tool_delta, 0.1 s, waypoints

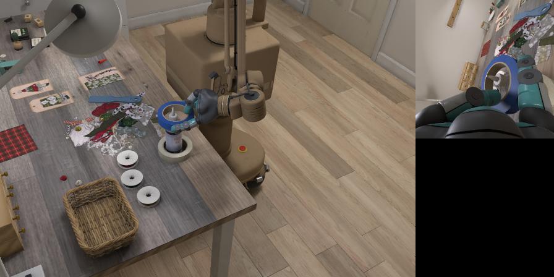R -53 776 981, -96 21 20, 20 98 -4, 84, tips 0 17 94, 61 35 124, -61 35 123. Camera 965, 2 68 74, 100 -3 0

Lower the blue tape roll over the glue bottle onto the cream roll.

R500571515499498500485t500500500i483490503m519489503
